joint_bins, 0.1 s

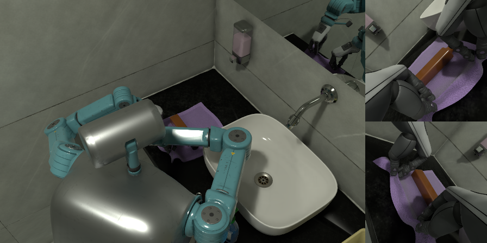R joints 103 -3 -93 108 -128 104 -67, 455 78 54, -2 1 -100, 99 -10 -2, 1, tips 15 36 126, 21 51 126, 5 54 126. L joints 59 49 -38 121 61 -79 14, 528 187 55, -1 0 -100, -78 63 1, 1, tips 16 -33 125, 21 -49 125, 2 -49 125. Torso joints 145. Base. Camera -313 -422 1235, 58 33 -75, 45 -89 -4

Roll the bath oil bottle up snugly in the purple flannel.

130 133 132 130 131 126 125 0 128 128 128 128 128 128 128 128 128 137 122 125 123 129 119 129 0 128 128 128 128 128 128 128 128 128 128 128 128 128
